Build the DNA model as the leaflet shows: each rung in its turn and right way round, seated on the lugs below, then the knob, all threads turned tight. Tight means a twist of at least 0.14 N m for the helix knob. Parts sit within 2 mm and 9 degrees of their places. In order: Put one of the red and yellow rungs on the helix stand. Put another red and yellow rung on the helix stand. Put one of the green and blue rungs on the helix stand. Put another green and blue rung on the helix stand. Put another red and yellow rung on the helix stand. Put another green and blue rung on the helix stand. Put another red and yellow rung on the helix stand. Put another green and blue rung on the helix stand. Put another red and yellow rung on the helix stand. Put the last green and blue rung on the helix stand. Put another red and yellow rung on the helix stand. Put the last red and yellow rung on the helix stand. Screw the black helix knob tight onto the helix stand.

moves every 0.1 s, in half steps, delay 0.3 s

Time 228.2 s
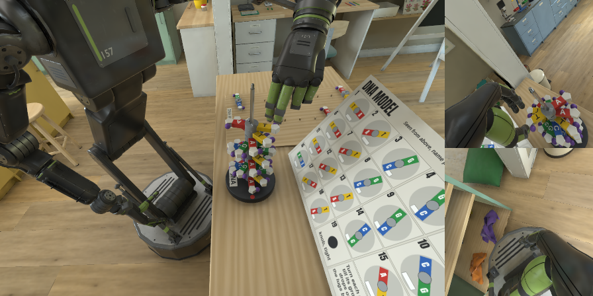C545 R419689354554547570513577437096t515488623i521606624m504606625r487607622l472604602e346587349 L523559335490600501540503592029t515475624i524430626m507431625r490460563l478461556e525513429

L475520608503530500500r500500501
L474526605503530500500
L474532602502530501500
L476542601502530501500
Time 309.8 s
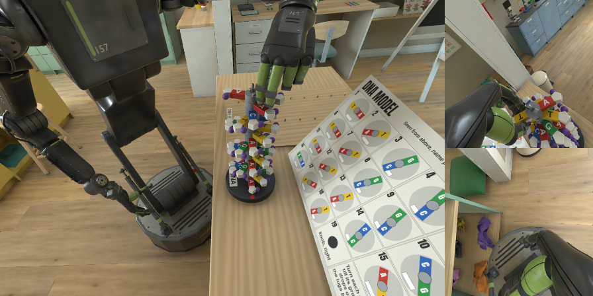C545 R407689364569548554497577436096t515488623i521606624m504606625r487607622l472604602e335586377 L517552336490599499532504595021t514471624i524435625m506434625r490458557l478458552e535522431

L552484495500480497500t501508501i500492500m500493500r500501503l500500503
L560528505501474496500m500494500r500500502
L551566518501474496500r500500502
L533586526501478496500t500502500r500500502l501500501e506528545
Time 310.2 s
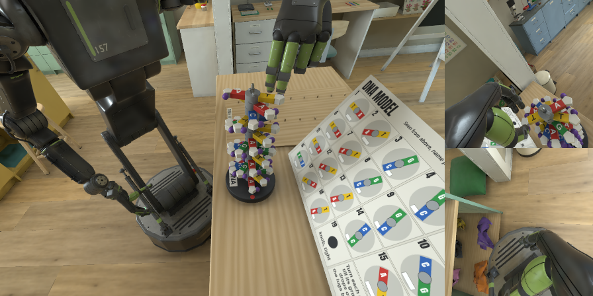C545 R407689364569548554497577436096t515488623i521606624m504606625r487607622l472604602e335586377 L521543334490600499528504596031t515476624i524430625m506430625r490459563l478460556e534518429

L519594536501480496500t500501500
L511592542501480496500l501500501
L503590551500480497500
L497586556500480497500
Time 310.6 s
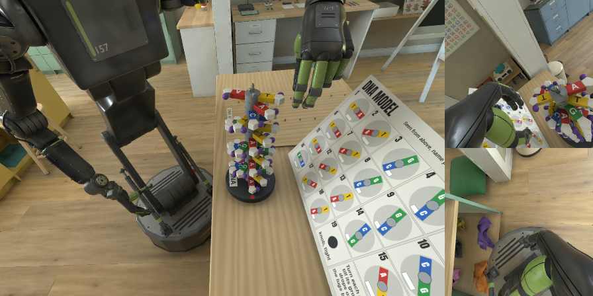C545 R407689364569548554497577436096t515488623i521606624m504606625r487607622l472604602e335587377 L533558338494600499508502600043t515482624i524424625m506424625r490460565l478461559e535523437

L489582562501480496500
L485578566503480497500
L479574569503482497500
L478572571503482497500
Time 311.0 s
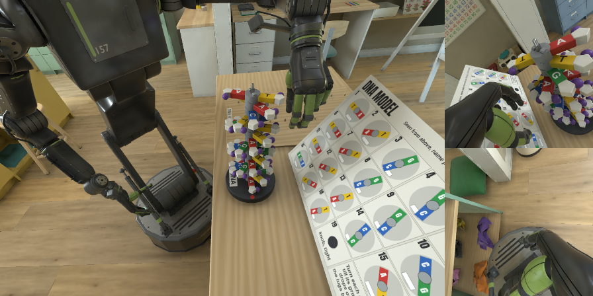C545 R407689364569548554497577436096t515488623i521606624m504606625r487607622l472604602e335587377 L534575347496600498495502600044t515483624i524424625m506424625r490460566l479461559e535529447

L479570569501482498500
L482568566501482498500e482510551
L486562562503484497500
L489554555501488498500
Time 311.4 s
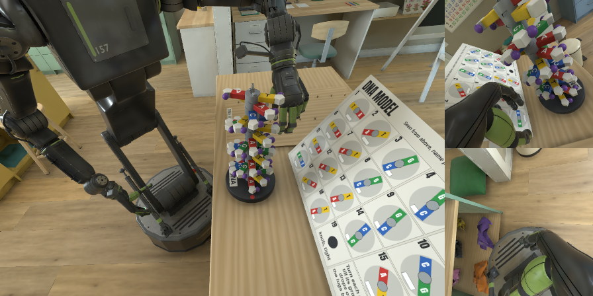C545 R407689364569548554497577436096t515488623i521606624m504606625r487607622l472604602e335587377 L530591362498600499481501598044t515483624i524424625m506424625r490460566l479461559e532534461

L493544542501492498500
L498532530501494498500
L498516517
hold
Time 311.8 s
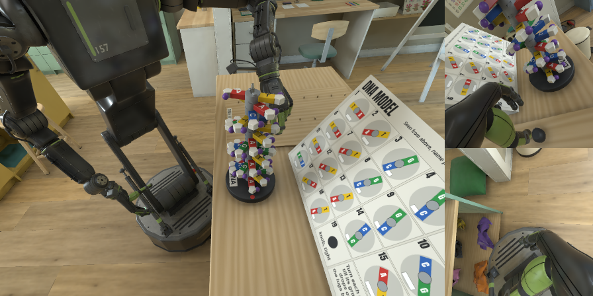C545 R407689364569548554497577436096t515488623i521606624m504606625r487607622l472604602e335587377 L527605375500600500470500595044t515483624i524424625m506424625r490460566l479461559e529536472

hold
hold
L500514500
L500530503
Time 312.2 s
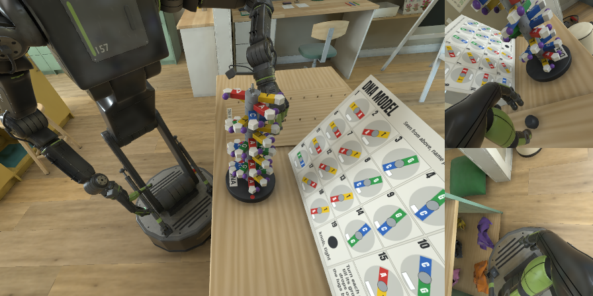C545 R407689364569548554497577436096t515488623i521606624m504606625r487607622l472604602e335587377 L527609380500600500467500594044t515483624i524424625m506424625r490460566l479461559e527536475

L500536503
L502532501
L500528500
L497526500
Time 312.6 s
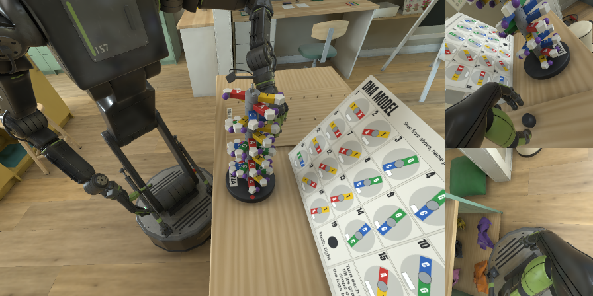C545 R407689364569548554497577436096t515488623i521606624m504606625r487607622l472604602e335587377 L527613380500600500467500594044t515483624i524424625m506424625r490460566l479461559e527538474

L498514499
L498504499
hold
Lt500494500i500505500m500506500
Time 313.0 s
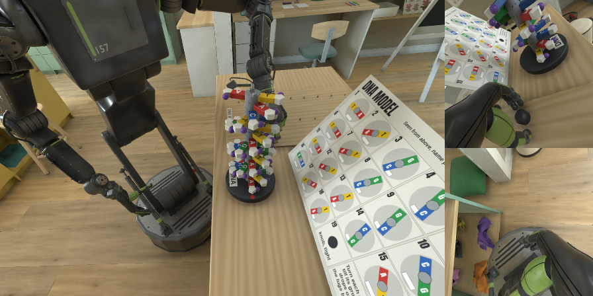C545 R407689364569548554497577436096t515488623i521606624m504606625r487607622l472604602e335587377 L527620381500600500467500594044t515483624i524424625m506424625r490460566l479461559e527541473

Lt500488500i500511500m500512500
Lt500488500i500511500m500511500
Lt500497500i500501500m500501500
Lt501491497i499503499m500504498r500499498l500500499
Lt501484495i499507498m500508497r500500497l500500497
